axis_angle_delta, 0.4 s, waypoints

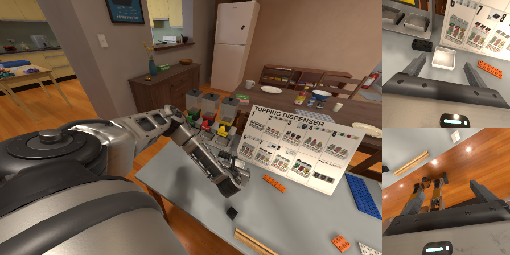R 272 -260 260, 0 0 -100, 0 -100 0, 110. L 510 167 66, 82 20 -53, 24 -97 1, 92. Base. Head 45 38. Camera 101 61 580, 56 56 -61, 71 -71 0

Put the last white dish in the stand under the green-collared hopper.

left position: 2.1 0.6 -4.1
base: 0.0 0.0 0.0
